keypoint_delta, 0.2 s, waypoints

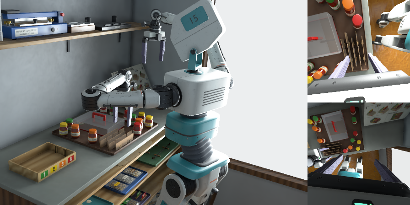R 24 401 1896, 0 100 0, 72 0 69, 128. L -120 697 1638, 0 100 0, 88 0 -48, 76. Base. Camera 1679, 3 33 94, 100 -8 0

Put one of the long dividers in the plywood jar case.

R500500500 L500508500465500519535500481
